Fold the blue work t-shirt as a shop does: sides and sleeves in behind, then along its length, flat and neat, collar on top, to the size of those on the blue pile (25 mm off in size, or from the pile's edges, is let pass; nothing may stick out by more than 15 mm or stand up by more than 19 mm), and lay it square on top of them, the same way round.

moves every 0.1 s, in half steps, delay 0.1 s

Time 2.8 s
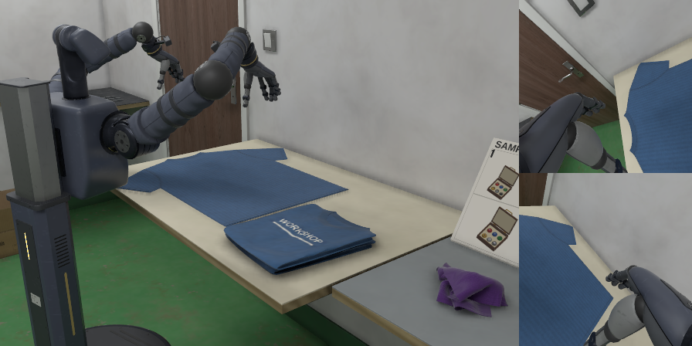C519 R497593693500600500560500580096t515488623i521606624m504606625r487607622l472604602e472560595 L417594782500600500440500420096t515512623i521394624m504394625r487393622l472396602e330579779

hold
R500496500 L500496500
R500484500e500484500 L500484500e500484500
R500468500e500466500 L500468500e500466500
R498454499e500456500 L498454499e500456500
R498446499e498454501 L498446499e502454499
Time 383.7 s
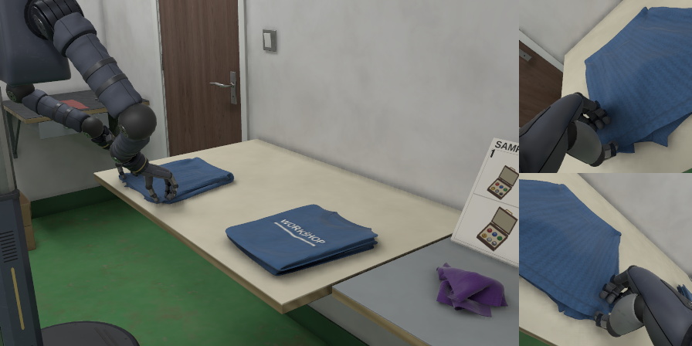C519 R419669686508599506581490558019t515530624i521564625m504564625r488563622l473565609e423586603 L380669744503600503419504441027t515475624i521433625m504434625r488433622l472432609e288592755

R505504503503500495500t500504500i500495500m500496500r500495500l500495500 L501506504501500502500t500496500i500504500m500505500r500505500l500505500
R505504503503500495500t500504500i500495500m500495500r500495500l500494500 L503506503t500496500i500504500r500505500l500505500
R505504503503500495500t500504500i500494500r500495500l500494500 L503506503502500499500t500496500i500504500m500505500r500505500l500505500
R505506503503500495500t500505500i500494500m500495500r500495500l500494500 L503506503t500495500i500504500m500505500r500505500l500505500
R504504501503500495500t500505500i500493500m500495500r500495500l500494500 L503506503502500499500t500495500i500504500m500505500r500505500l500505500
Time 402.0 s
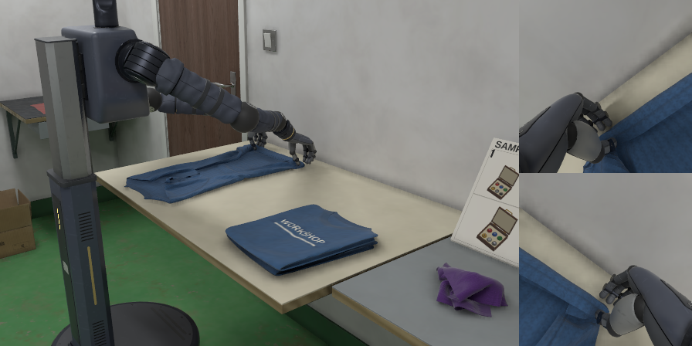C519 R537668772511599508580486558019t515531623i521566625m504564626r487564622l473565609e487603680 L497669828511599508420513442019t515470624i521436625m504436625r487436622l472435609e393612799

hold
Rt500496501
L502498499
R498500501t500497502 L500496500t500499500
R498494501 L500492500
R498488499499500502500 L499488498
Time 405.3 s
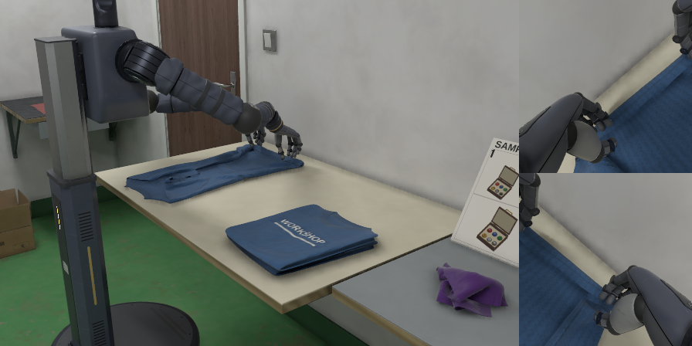C519 R521661770505600504574494568019t515530625i521563625m504563626r487564622l473565609e490602672 L494662810505600503413506452018t515470624i521437626m504437625r487436622l472434609e389614800

R481506497497486503500 L492510486497514505500
R485506498497486503500 L495510489497512505500
R489510499497488503500 L497512490499512502500
R490514501499490502500 L500516492499510502500
R490518501499490502500 L500518492499508502500
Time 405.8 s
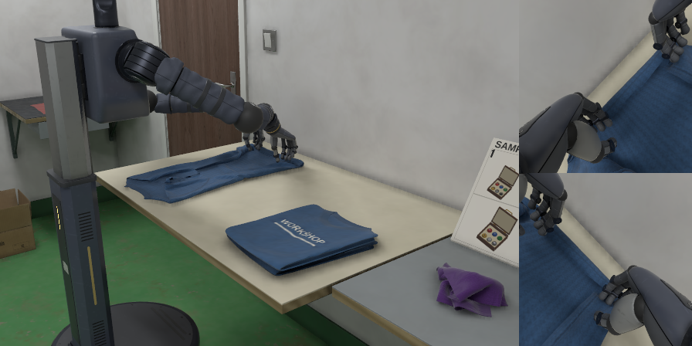C519 R517664770502600502565498576019t515530625i521563625m504563626r487564622l473565609e490601671 L492665807502600501407502463018t515470624i521437626m504437625r487436622l472434609e388614800

R492520500497492503500 L500516492499510502500
R496516501499492502500 L498514494499510502500
R498512501499492502500 L501510498499508502500
R503506503498494501500 L504506501
R508502508 L507502504
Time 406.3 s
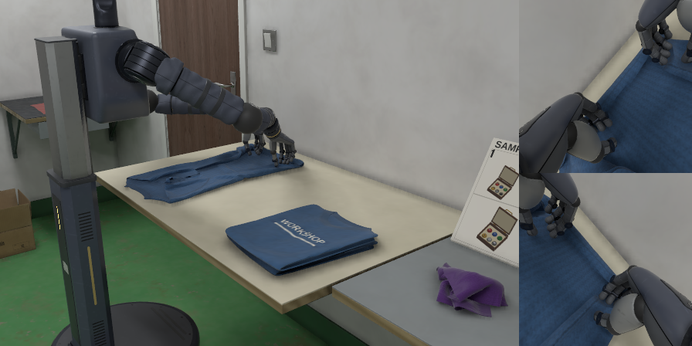C519 R516668770500600500559500581019t515530625i521563625m504563626r487564622l473565609e490602673 L493669806500600500405500469018t515470624i521437626m504437625r487436622l472434609e389614800

R513500511 L513500509
R518500514 L516500514
R521500515 L518500514
R521500515 L518500512
R518500514 L516498512
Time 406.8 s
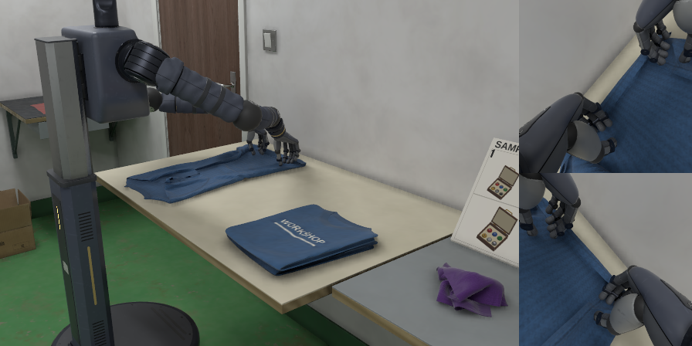C519 R521668774500600499559501581019t515530625i521563625m504563626r487564622l473565609e489601678 L497669809500600500405500469018t515470624i521437626m504437625r487436622l472434609e394612799

R515500510 L513498511
R513498511 L513500509
R515498508 L513500509
R515500508 L513500509
R513500509 L512500507
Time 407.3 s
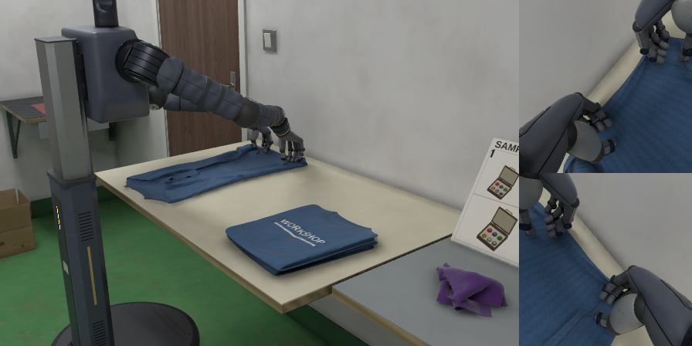C519 R525668777500600499559501581019t515530625i521563625m504563626r487564622l473565609e488600683 L501669812500600500405500469018t515470624i521437626m504437625r487436622l472434609e398609797

R508500506 L507500504
hold
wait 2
Rm500500499
hold
R502500501 L503500503
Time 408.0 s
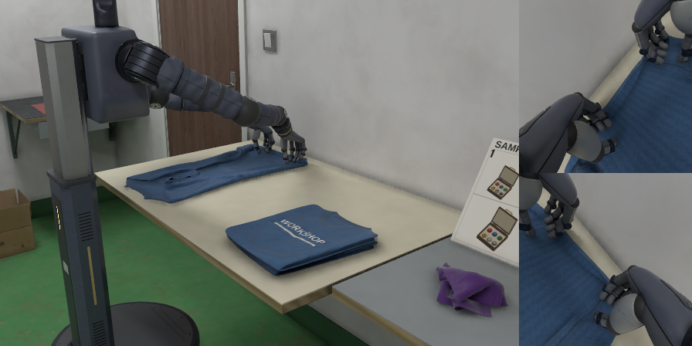C519 R526668777500600500559500581018t515530625i521563625m504563625r487564622l473565609e488599684 L502669813500600500405500469018t515470624i521437626m504437625r487436622l472434609e400609797

R508500506t500501499 L508500506
R512500507 L510500508
R512500507502500499500m500501501 L510500508
R512500507 L510500508502502499500
R512500507 L510500508
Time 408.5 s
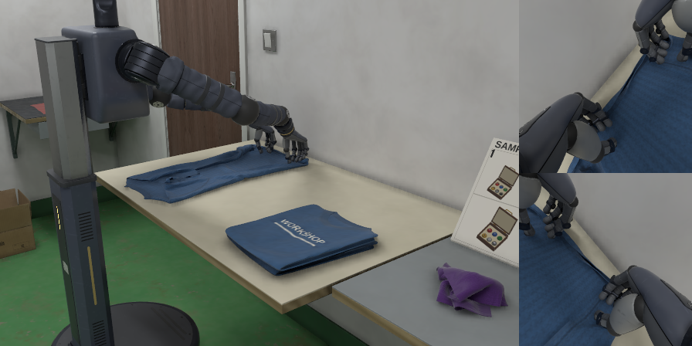C519 R529668779500600500559500581017t515531624i521563625m504563625r487564622l473565609e487599687 L504669815500600500405500470018t515470624i521437626m504437625r487436622l472434609e403607796

R512500507 L510500508499500498500
R510502508 L512498507499500498500
R510502508501500498500 L513500509
R512500507 L511500509
R512500507 L510500508
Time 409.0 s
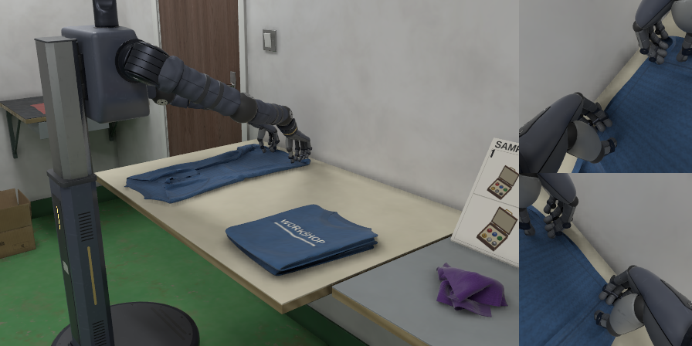C519 R533669781501600501559499581017t515530624i521563625m504563625r487564622l473565609e485598691 L507669817501600500405501470018t515470624i521437626m504437625r487436622l472434609e407604794

R510500508 L510500508501500498500
R512500507501500498500 L510500508
R515498508505500496500m500502501 L512500507501500496500
R515498508505500496500 L513498509502500493500
R514500506503500497500 L513500511502500493500
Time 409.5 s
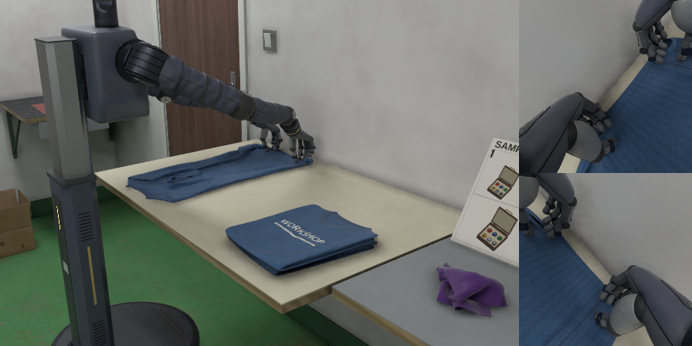C519 R536668783503600503559496581018t515530624i521563625m504563626r487564622l473565609e484597696 L511669819504600502405504470018t515470624i521437626m504437625r487436622l472434609e411602792

R513500509505500496500 L513498509503500495500
R510500508505500496500 L510498508501500496500
R509500504505500496500m500500499 L508498508501500496500
R507498502505500496500m500499499 L505498505503500495500
R504496501503502497500 L504496501503498495500
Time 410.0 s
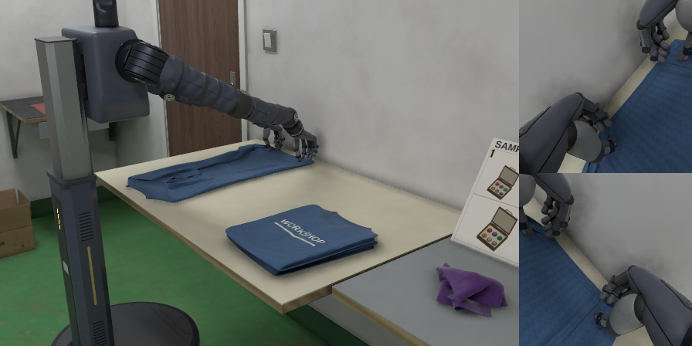C519 R539668785506599508559490580018t515530624i521563625m504564625r487564622l473565609e482597698 L514668821509600503405509471018t515470624i521437626m504437625r487436622l472434609e413600790

R501492498500504500500 L500494500499496498500
R501488496500504500500 L498486501500496500500
R501482496500504500500 L496480501500496500500
R498476494500506500500e518490476 L494476500500496500500
R498472492500506500500 L491472498500496500500e476504525
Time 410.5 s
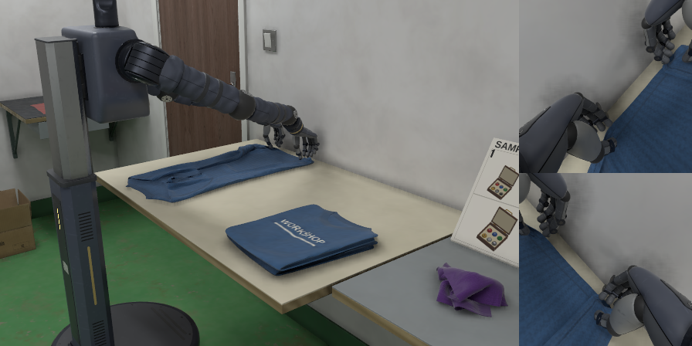C519 R540664784507599508562489578018t515530624i521563625m504563625r487564622l473565609e486596694 L513664821510599504406510467018t515470624i521437626m504437625r487436622l472434609e410602793

R497470488500504500500 L487468499500494500500
R494466487500504500500 L487466499
R495474491 L491476498500498500500
hold
L500498500
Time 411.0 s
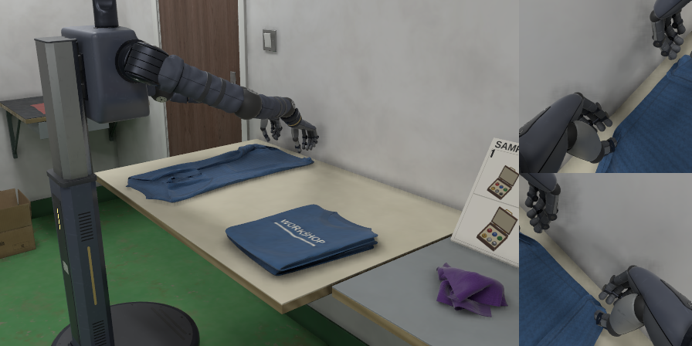C519 R539658782507599508564489576018t515530624i521563625m504563625r487564622l473565609e489594687 L511658821510599504407511464018t515470624i521437626m504437625r487436622l472434609e405602798

hold
hold
hold
hold
hold
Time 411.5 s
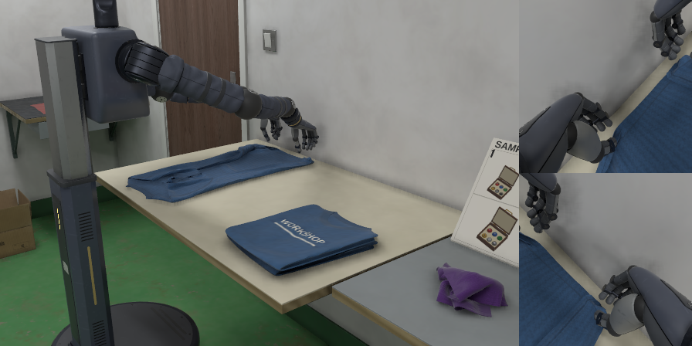C519 R539658782507599508564489576018t515530624i521563625m504563625r487564622l473565609e489594687 L511658821510599504407511464018t515470624i521437626m504437625r487436622l472434609e405602798

R498500501
hold
hold
R495496497 L492494502500498500500t500502500i500498500m500498500r500498500l500498500
R491494496500502500500 L485490506500494500500t500508500i500492500m500492500r500492500l500492500
R488492495 L478486510500494500500
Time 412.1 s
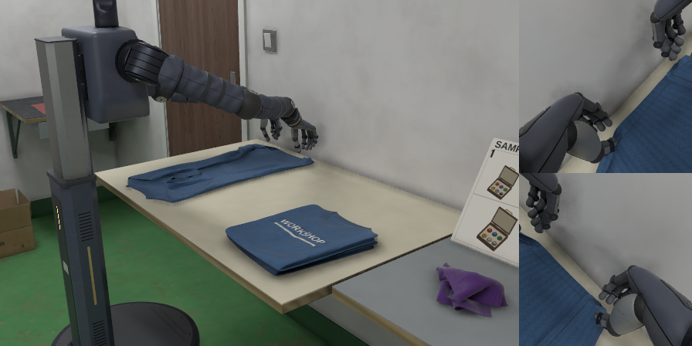C519 R538657782507599508564489576018t515530624i521563625m504563625r487564622l473565609e490595686 L510657822510599505408511463020t515471624i521436626m504436625r487435622l472433609e403603799

R486490495502502499500 L474484511499494498500
R484490494 L469486515499492498500
R481490493499502498500 L465484516500492500500
R481490493499504498500 L461484517500492500500
R479488493 L459484517500492500500
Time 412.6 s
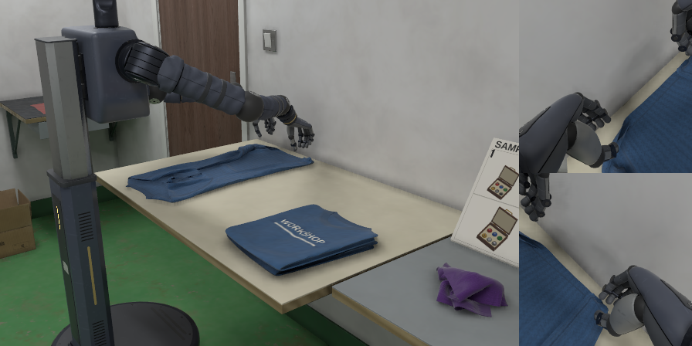C519 R534655780508599508566488574018t515530624i521563625m504563625r487564622l473565609e491596681 L502653825510599505411512457034t515478624i521429626m504429625r487428622l472427609e394606805

R479488493502502499500 L454486521500492500500
R479488493502502499500 L450488522499492498500
R479488493500502500500 L449488524499492498500
R481488493500502500500 L449490524500492500500
R482490495500502500500 L448492522500492500500e451498519
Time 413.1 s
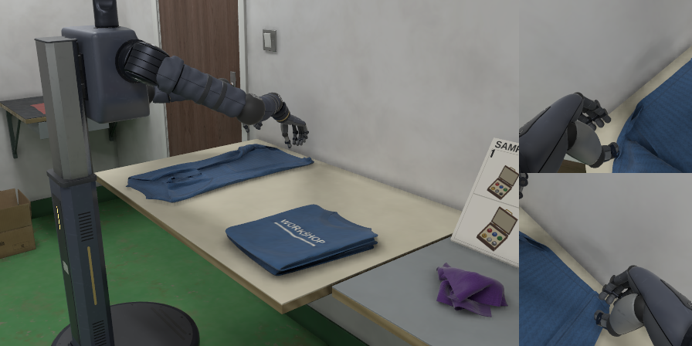C519 R528651778509599509568487573018t515530624i521563625m504563625r487564622l473565609e492596677 L488649832511599506415513449034t515478624i521429626m504429625r487428622l472427609e380608810

R482490495500502500500 L448492522502492499500e451496519
R482490495502502499500 L450494522500492500500
R484492494 L454496521500492500500
R488492495500502500500e504494493 L458498520500494500500
R491494496500502500500 L465498516500496500500
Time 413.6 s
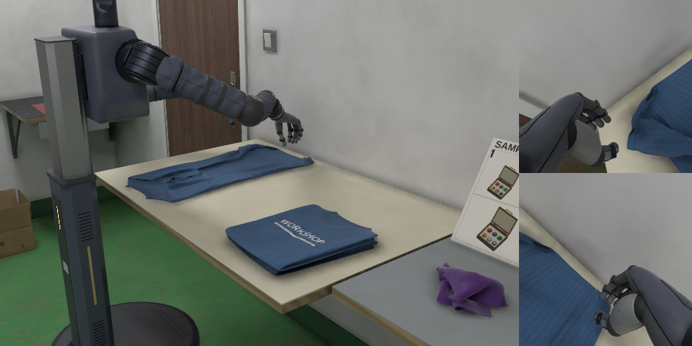C519 R523649777509599510569486571018t515530624i521563625m504563625r487564622l473565609e492596674 L475647838511599508419514443034t515478624i521429626m504429625r487428622l472427609e368607814

R494496500 L480498510
R498500499
L502500499500500500500
hold
hold
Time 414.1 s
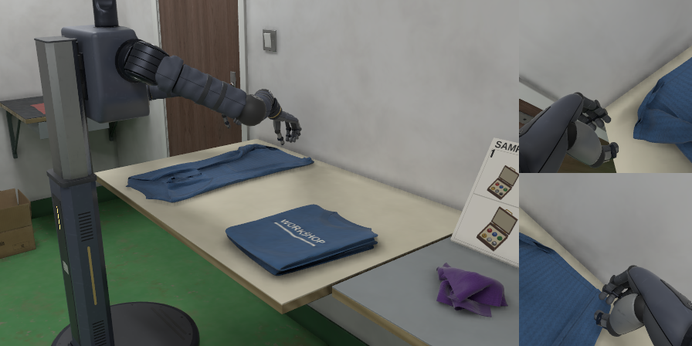C519 R523648776510599510569486571018t515530624i521563625m504563625r487564622l473565609e493596674 L471647840511599508420514442034t515478624i521429626m504429625r487428622l472427609e365607815

hold
R502498493500498500500 L501504498500504500500
R505498486500496500500 L505510495500510500500
R507500481500494500500 L508514492501512502500
R509500479500494500500 L508514492499514502500
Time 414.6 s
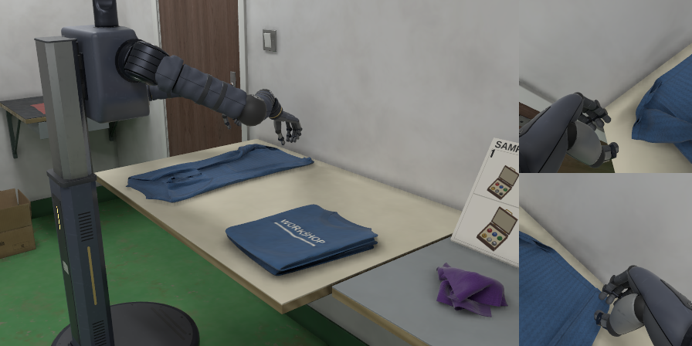C519 R523648775510599510568486572018t515530624i521563625m504563625r487564622l473565609e493596671 L472649839511599507417513446034t515478624i521429626m504429625r487428622l472427609e366607815

R512498476500492500500 L510516491499516502500
R512498476500492500500 L510520491499518502500
R512498474500492500500 L510522491499520502500
R511498472500490500500 L510522491501520502500
R512498470500490500500 L510522491501520502500
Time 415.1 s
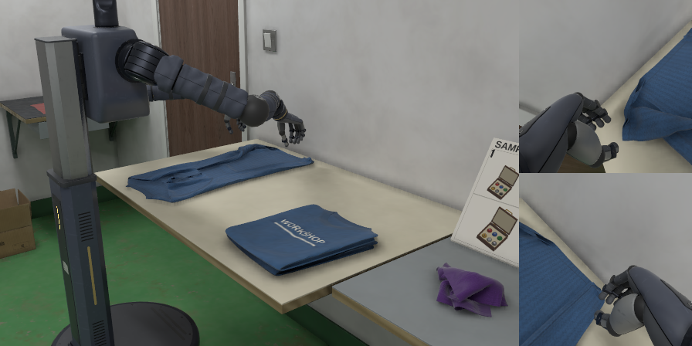C519 R526648768509599511562486577018t515530624i521563625m504563625r487564622l473565609e495594663 L475654836509599505409510461034t515478624i521429626m504429625r487428622l472427609e368606815

R513498472500490500500 L510522491499520502500
R513498472500492500500 L511524493499520502500
R513498472501492502500 L509526494499520502500
R511498472501490502500 L507522494499520502500
R512498474500492500500 L507520494499518502500
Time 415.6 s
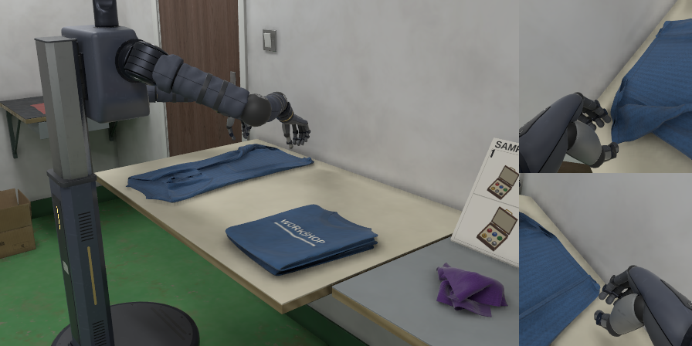C519 R530647760507599512555486582018t515530624i521563625m504563625r487564622l473565609e497592655 L477661834508600502403508479034t515478624i521429626m504429625r487428622l472427609e372605815

R510498476500492500500 L505522496499516504500
R509500479500492500500e505484482 L505520496501516502500
R509500481500494500500 L505516496501514502500
R506498486500496500500 L504512499499510502500
R504498491 L500506500
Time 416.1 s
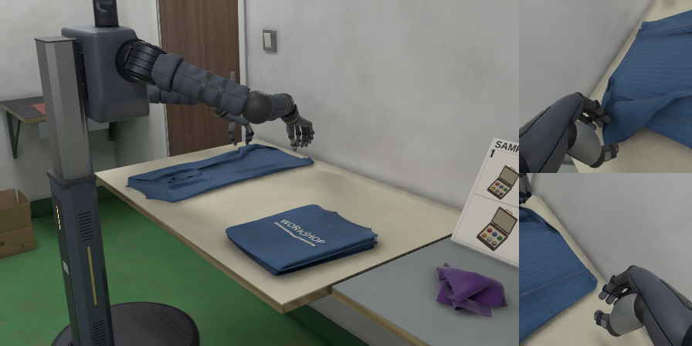C519 R533647754507599512549486586018t515530624i521563625m504563625r487564622l473565609e497589650 L479666833505600501400505494034t515478624i521429626m504429625r487428622l472427609e377605813

L500502500
hold
hold
hold
L499502498
L499506498
